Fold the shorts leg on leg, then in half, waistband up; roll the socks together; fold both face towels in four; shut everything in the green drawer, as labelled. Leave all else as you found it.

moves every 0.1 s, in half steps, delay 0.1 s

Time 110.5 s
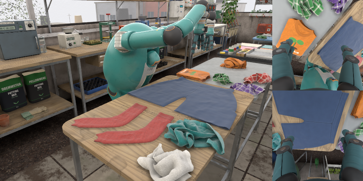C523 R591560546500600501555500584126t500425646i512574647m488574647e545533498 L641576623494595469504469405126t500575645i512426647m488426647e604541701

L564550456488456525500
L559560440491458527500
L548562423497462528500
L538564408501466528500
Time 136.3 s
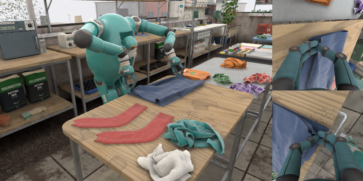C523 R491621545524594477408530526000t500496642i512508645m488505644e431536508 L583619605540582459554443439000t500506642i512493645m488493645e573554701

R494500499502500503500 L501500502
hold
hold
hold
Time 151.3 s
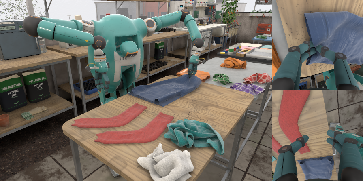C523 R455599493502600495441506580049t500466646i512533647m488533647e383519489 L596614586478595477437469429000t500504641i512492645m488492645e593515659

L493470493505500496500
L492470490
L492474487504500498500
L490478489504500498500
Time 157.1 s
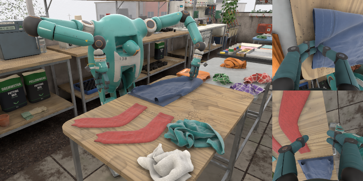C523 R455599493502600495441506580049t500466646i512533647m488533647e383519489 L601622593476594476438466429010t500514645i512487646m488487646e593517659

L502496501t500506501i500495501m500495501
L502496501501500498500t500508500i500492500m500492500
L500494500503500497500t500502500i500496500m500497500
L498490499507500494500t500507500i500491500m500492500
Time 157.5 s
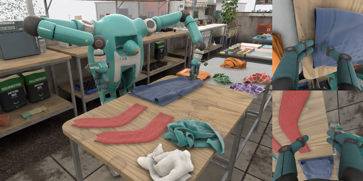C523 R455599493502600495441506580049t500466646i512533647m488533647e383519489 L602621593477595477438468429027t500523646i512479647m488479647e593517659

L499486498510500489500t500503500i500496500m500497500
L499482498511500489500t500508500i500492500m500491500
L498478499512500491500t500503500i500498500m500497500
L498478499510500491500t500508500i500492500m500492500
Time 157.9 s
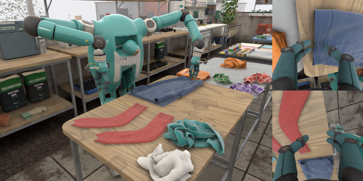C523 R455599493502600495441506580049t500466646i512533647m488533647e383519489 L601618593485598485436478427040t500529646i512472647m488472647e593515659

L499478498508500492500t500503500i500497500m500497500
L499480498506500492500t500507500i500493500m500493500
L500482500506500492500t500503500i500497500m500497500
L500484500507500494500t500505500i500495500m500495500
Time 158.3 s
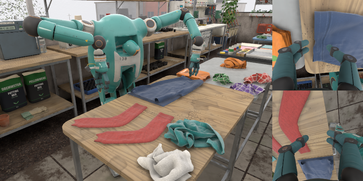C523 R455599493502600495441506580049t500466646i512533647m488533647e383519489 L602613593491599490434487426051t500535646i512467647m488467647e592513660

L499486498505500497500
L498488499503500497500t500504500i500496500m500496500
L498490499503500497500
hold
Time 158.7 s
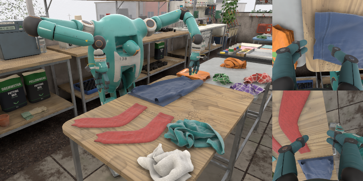C523 R455599493502600495441506580049t500466646i512533647m488533647e383519489 L601610593494600493434491425059t500539646i512463647m488463647e592513660

hold
hold
L500502500i500499500
L498506499m500499500
L498508499
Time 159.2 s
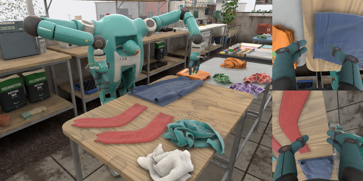C523 R455599493502600495441506580049t500466646i512533647m488533647e383519489 L601611593494600494434491425060t500539646i512462647m488462647e592513659

L497510497t500502500i500498500m500498500
L495512497502500499500
L495514497t500502500i500498500m500498500
L493516496501500498500m500498500
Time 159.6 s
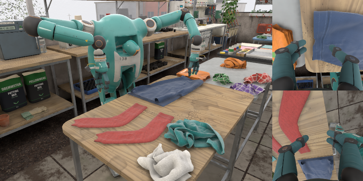C523 R455599493502600495441506580049t500466646i512533647m488533647e383519489 L600613592494600495434492425063t500541646i512461647m488461647e593515658

L492518494t500502500i500497500m500497500
L492520494i500498500
L492520494501500498500t500503500i500497500m500497500
L490522494
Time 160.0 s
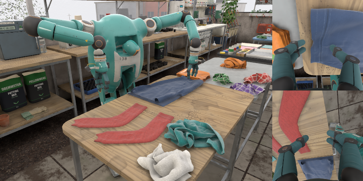C523 R455599493502600495441506580049t500466646i512533647m488533647e383519489 L598618591496600495434494425068t500543646i512458647m488458647e595518657

L490522494t500503500i500497500m500498500
L492522494502500499500i500498500
L493520496i500498500m500498500
L493516496501500498500
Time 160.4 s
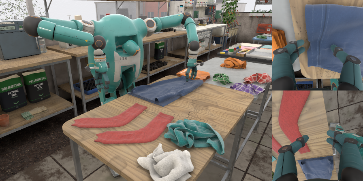C523 R455599493502600495441506580049t500466646i512533647m488533647e383519489 L597622590496600496434495425072t500545646i512456647m488456647e596522655

L493514496t500501500i500498500m500498500
L495512497i500499500
L497510497t500502500i500499500
L497508497i500499500
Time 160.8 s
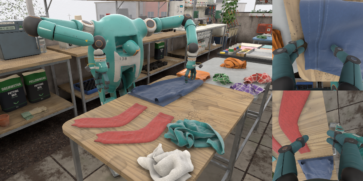C523 R455599493502600495441506580049t500466646i512533647m488533647e383519489 L595625589497600497434496425074t500546646i512455647m488455647e597525654

L498506499502500499500
hold
Lm500499500
hold
Lt500503500
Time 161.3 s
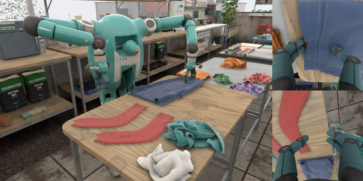C523 R455599493502600495441505580049t500466646i512533647m488533647e383519489 L595625589497600497434496425075t500546646i512454647m488454647e597525653

Lt500501500
L498506499t500496500i500503500m500503500
L497508497t500491500i500507500m500507500
L497508495t500482498i500514499m500514499
L497508497t500480497i500516499m500517499
L498506499t500473494i500521497m500522497
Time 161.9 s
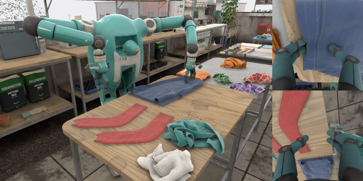C523 R455599493502600495441505580049t500466646i512533647m488533647e383519489 L594625587497600497434496425053t500535645i512465646m488464646e598526653

L498506501t500480495
L498506499t500491498i500506499m500507499
L498504499t500506502i500496501m500496501
L497502497t500516504i500488502m500488502
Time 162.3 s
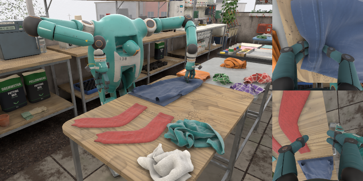C523 R455599493502600495441506580049t500466646i512533647m488533647e383519489 L594626587497600497434496425027t500520641i512476644m488476644e598527652

L497502497t500513504i500492502m500492502
L497504497t500514504i500492502m500492502
L497504497t500508503i500497502m500497502
L497506497t500508502i500498501
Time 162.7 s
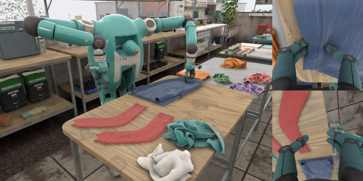C523 R455599493502600495441506580049t500466646i512533647m488533647e383519489 L593625586498600497434496425047t500531645i512468647m488468647e598527652

L495506497t500501501i500503500m500502500
L495506495t500493499i500506499m500506499
L495508495500500500500t500483496i500513497m500514497
L495506497t500475491i500520494m500521494
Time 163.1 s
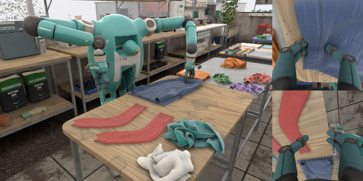C523 R455599493502600495441505580049t500466646i512533647m488533647e383519489 L592625585498600497434496425037t500526644i512473646m488472646e598528651

L496506499t500476491i500519494m500520494
L497504497t500484494i500514496m500515496
L497502497t500495500i500506500m500507500
L497502497t500500502i500503501m500503501
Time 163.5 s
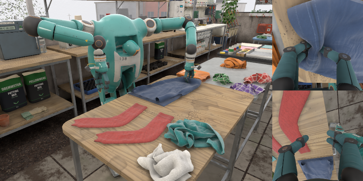C523 R455599493502600495441506580049t500466646i512533647m488533647e383519489 L592626585498600497434496425007t500510639i512486643m488485643e599528651

L497502497t500502503i500501502m500501501
Lt500503503i500500501m500500501
Lt500503503i500499501m500500501
Lt500503502m500500501
Lt500504502i500499501m500500501
Lt500503501i500501500m500501500
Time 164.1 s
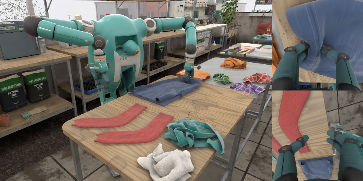C523 R455599493502600495441506580049t500466646i512533647m488533647e383519489 L591625584498600497434496425013t500512643i512483646m488483646e599529650

Lt500496499i500506498m500507498
L498504499t500489496i500512496m500512496
L497506497t500482492i500517493m500517493
Lt500483492i500516494m500516493
Lt500484492m500516493
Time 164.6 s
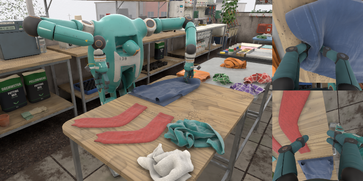C523 R455599493502600495441506580049t500466646i512533647m488533647e383519489 L591626584498600497434496425004t500508641i512488644m488487645e599529650

L500504500m500516494
L498506499i500515494
hold
hold
L498506499
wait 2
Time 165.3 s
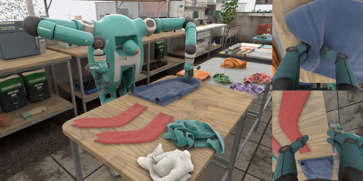C523 R455599493502600495441506580049t500466646i512533647m488533647e383519489 L591626583498600497434497425004t500508641i512488645m488487645e599529650

hold
L498502499
L498498499
L498492499
L499488498t500484492m500516493
L500482500
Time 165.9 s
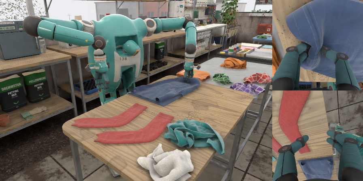C523 R455599493502600495441506580049t500466646i512533647m488533647e383519489 L590624583498600497434496425004t500508642i512488645m488488645e599528650

L500478500
L501474498i500516494
L499472498m500516493
L500470500
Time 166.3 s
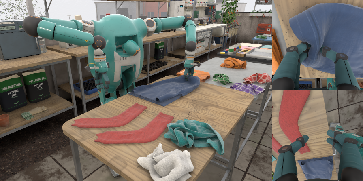C523 R455599493502600495441506580049t500466646i512533647m488533647e383519489 L590619583498600497434496425003t500508642i512488645m488488645e598525651

L499470498t500483491i500516493
L497468495502500499500m500516493
L496468493
L493472489501500498500
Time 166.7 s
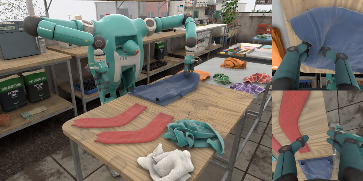C523 R455599493502600495441506580049t500466646i512533647m488533647e383519489 L590612582498600498434497425003t500508642i512488645m488488645e597522652

L493474488501500498500
L493476488502500499500
L493480489502500499500
L494484491
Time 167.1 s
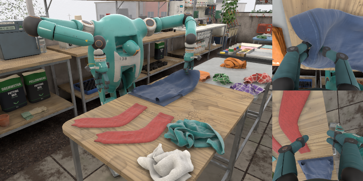C523 R455599493502600495441506580049t500466646i512533647m488533647e383519489 L588607580500600499434499425003t500508642i512488645m488488645e598522650

L494486493
L494490493
L497492495
L499496496502500499500
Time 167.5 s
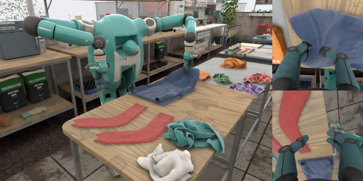C523 R455599493502600495441506580049t500466646i512533647m488533647e383519489 L587604578500600499434499425003t500508642i512488645m488488645e598522649

hold
L500500500
hold
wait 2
L497496497
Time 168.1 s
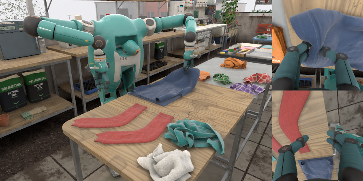C523 R455599493502600495441506580049t500466646i512533647m488533647e383519489 L587604578500600500434500425003t500508642i512488645m488488645e598522649

L494492493
L492490492501500498500
L494490491
L494488491501500498500
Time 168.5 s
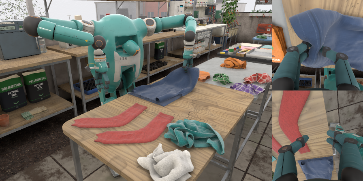C523 R455599493502600495441506580049t500466646i512533647m488533647e383519489 L586602577501600501434501425003t500508642i512488645m488488645e599523647

L493488489
L491488490503500497500
L491488488
L488486487501500498500
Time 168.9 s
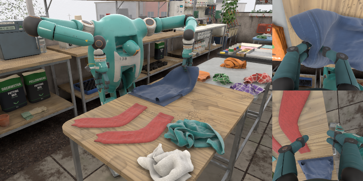C523 R455599493502600495441506580049t500466646i512533647m488533647e383519489 L584600575503600502434504425003t500508642i512488645m488488645e600524644

L488486487503500497500e506500476
L488486485
L485484483503500497500
L482482480503500497500
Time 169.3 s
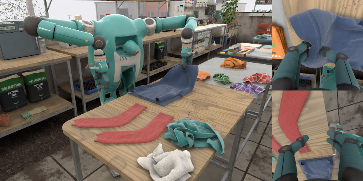C523 R455599493502600495441506580049t500466646i512533647m488533647e383519489 L581596571505600505434507425003t500508642i512488645m488488645e601525639

L482484478503500497500
L482486478505500497500
L481486476505500497500
L478486473505500497500
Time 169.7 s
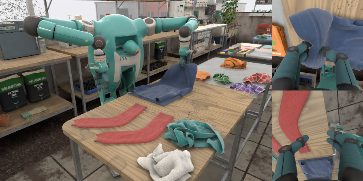C523 R455599493502600495441506580049t500466646i512533647m488533647e383519489 L577593567508599508434511426003t500508642i512488645m488488645e603527631

L476486471505500495500
L473488470505500495500
L473488468507500494500
L470488467507500494500
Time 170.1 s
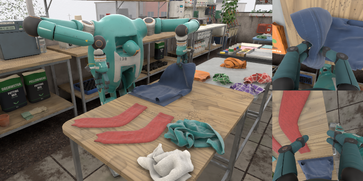C523 R455599493502600495441506580049t500466646i512533647m488533647e383519489 L572590560512599512435517426003t500508642i512488645m488488645e603530618

L469488463507500494500m500517493
L467490463507500494500e488492431
L467492463507500494500e484480432
L467496463506500492500e479478431
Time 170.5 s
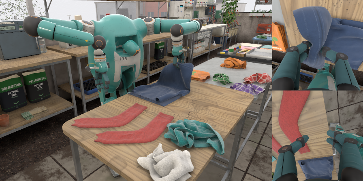C523 R455599493502600495441506580049t500466646i512533647m488533647e383519489 L565588552517597517436524427003t500508642i512488645m488488646e601529602

L467502461508500492500e476480428
L467504461508500492500e472478427
L467510461508500492500e466480428
L467512461508500492500t500483491e462482427
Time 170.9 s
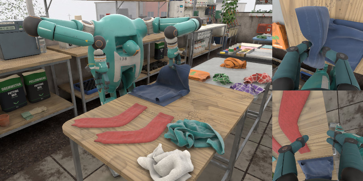C523 R455599493502600495441505580049t500466646i512533647m488533647e383519489 L558589544523594524438533429003t500508642i512488645m488488646e594525586

L467514461508500492500e457482431
L468520465510500491500e455484433
L472516464508500492500e453484440
L473520468508500492500e455498448
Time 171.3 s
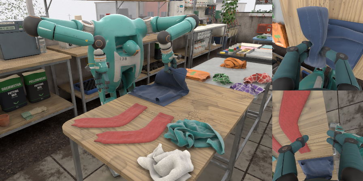C523 R455599493502600495441505580049t500466646i512533647m488533647e383519489 L551593537529591530440542432003t500508642i512488645m488488646e584522572

L476518471508500492500e454498450
L479520475508500492500e455496454
L479520475506500492500e458504459
L479520477507500494500e459510463
